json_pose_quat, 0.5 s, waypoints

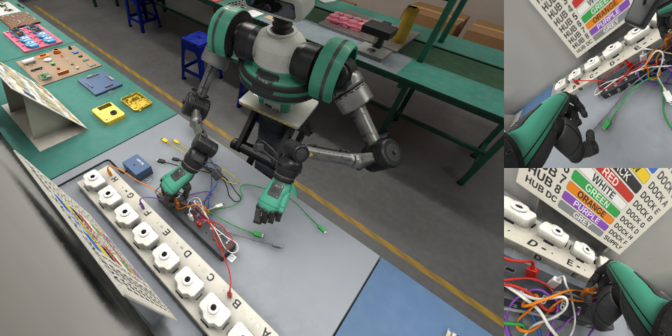R 560 -31 51, 15 -4 -99, 94 -31 15, 0, tips 15 35 106, 19 54 111, 6 45 62, -10 43 56, -22 42 50. L 454 238 99, 0 1 -100, -100 -6 -1, 14, tips 17 -26 107, 17 -67 108, 6 -43 75, -10 -40 67, -21 -39 59. Base. Camera 860 415 796, -58 -34 -74, -56 83 6
{"right": {"position": [0.560, -0.031, 0.051], "rotation": [0.059, 0.808, 0.583, 0.050], "gripper": 0.000, "thumb": [0.015, 0.035, 0.106], "index": [0.019, 0.054, 0.111], "middle": [0.006, 0.045, 0.062], "ring": [-0.010, 0.043, 0.056], "little": [-0.022, 0.042, 0.050]}, "left": {"position": [0.454, 0.238, 0.099], "rotation": [0.005, -0.726, 0.687, 0.001], "gripper": 0.014, "thumb": [0.017, -0.026, 0.107], "index": [0.017, -0.067, 0.108], "middle": [0.006, -0.043, 0.075], "ring": [-0.010, -0.040, 0.067], "little": [-0.021, -0.039, 0.059]}, "base": [0.000, 0.000, 0.000]}

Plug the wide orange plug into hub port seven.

{"right": {"position": [0.561, -0.028, 0.088], "rotation": [0.056, 0.812, 0.580, 0.044], "gripper": 0.001, "thumb": [0.020, 0.056, 0.092], "index": [0.024, 0.030, 0.090], "little": [-0.021, 0.041, 0.051]}, "left": {"position": [0.455, 0.238, 0.098], "rotation": [0.004, -0.726, 0.687, 0.002], "thumb": [0.017, -0.027, 0.107]}}
